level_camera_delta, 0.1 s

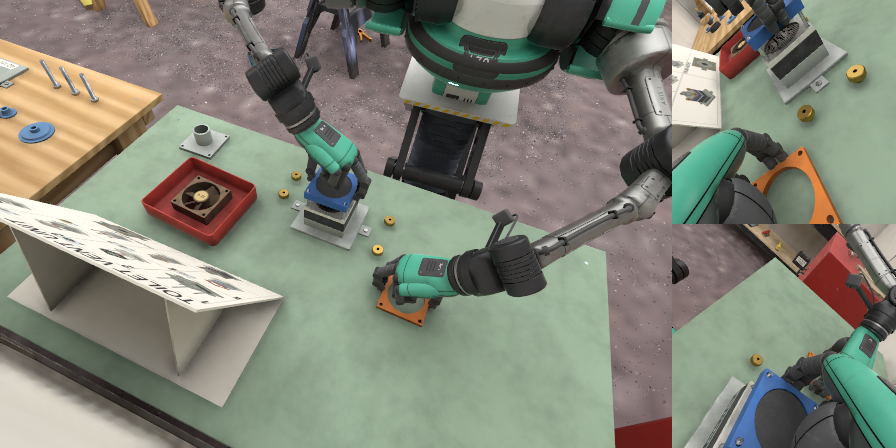R 31 498 466, 1 100 -2, 92 -1 -39, 79, tips 15 0 124, 24 94 126, 7 94 125, -10 43 56, -22 42 51. L 169 587 292, -1 100 -1, 92 1 -40, 79, tips 15 -1 125, 23 -94 126, 6 -95 125, -10 -40 60, -21 -39 55. Camera 1421, 5 80 60, 100 -7 0

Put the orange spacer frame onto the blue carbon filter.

R500500500500500500485t501522500i499487501m499490500r500500500l500500500 L501489499500500500485t501478500i499513501m500510500r500499497l500499498
